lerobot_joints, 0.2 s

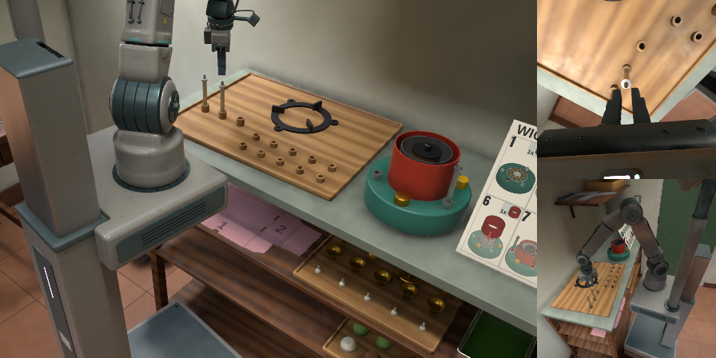R joints -37 21 -9 117 4 42 68, 444 211 164, 2 0 -100, -69 -73 -1, 14. Torso joints 586. Base. Camera -450 -823 786, 59 55 -59, 71 -71 4
{"j1.pos": -36.5, "j2.pos": 20.9, "j3.pos": -9.0, "j4.pos": 116.5, "j5.pos": 4.4, "j6.pos": 42.1, "j7.pos": 68.2, "grip.pos": 12, "t1.pos": 585.9, "forward.pos": 0.0, "left.pos": 0.0, "turn_left.pos": 0.0}

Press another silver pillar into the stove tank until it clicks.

{"j1.pos": -36.4, "j2.pos": 21.4, "j3.pos": -8.9, "j4.pos": 116.6, "j5.pos": 4.5, "j6.pos": 41.5, "j7.pos": 68.1, "grip.pos": 12, "t1.pos": 585.9, "forward.pos": 0.0, "left.pos": 0.0, "turn_left.pos": 0.0}
